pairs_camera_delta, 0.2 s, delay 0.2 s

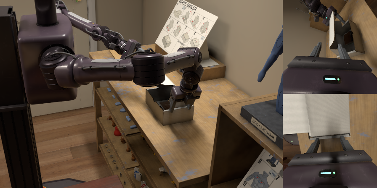R 162 57 1465, -14 64 76, 94 -14 29, 69. L 23 -138 1572, 76 53 -38, -41 84 35, 55. Base. Camera 829, 1 -88 -48

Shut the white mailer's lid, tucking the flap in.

R: position x=-1 y=+6 z=+3 rotation rx=-0.4 ry=+0.1 rz=-0.2 grip=+1 | L: position x=+22 y=-28 z=-9 rotation rx=-0.8 ry=-25.6 rz=+22.6 grip=+15 | base forward=+0 left=+0 turn_left=+0.0
